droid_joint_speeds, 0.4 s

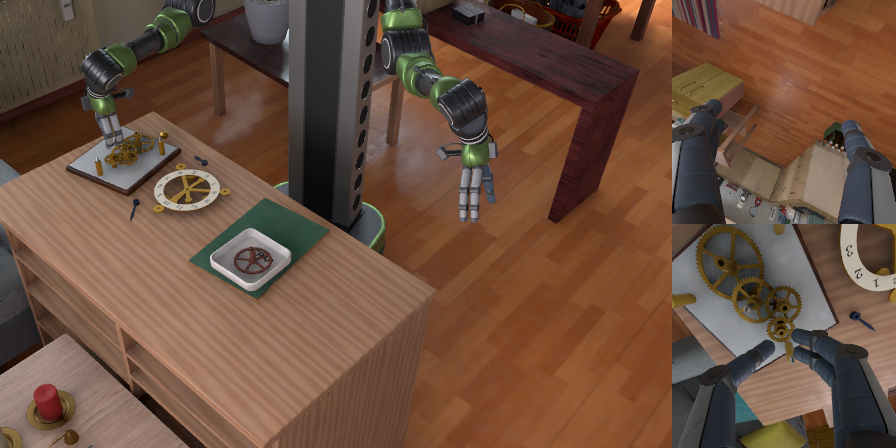R joints 1 25 68 -32 -107 -69, 590 -274 909, 3 8 -100, 47 88 8, 18, tips 0 -19 145, 12 17 146, -12 17 146. L joints 41 35 74 -29 -110 -44, 532 685 1057, 33 34 -88, -94 6 -33, 126, tips 0 75 145, 12 -74 147, -12 -74 147. Torso joints 746. Base. Camera 1761 930 2073, -67 -32 -67, -46 89 4

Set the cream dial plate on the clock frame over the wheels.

[-0.40, -0.05, 0.02, -0.05, 0.03, -0.01, 0.28, 0.000, -0.077, 0.001, 0.000, 0.078, 0.001, 0.000, 0.077, 0.001, 0.00, 0.00, 0.00, 0.00, 0.00, 0.00, 0.00, 0.000, 0.000, 0.000, 0.000, 0.000, 0.000, 0.000, 0.000, 0.000, 0.000, 0.000, 0.000, 0.000]
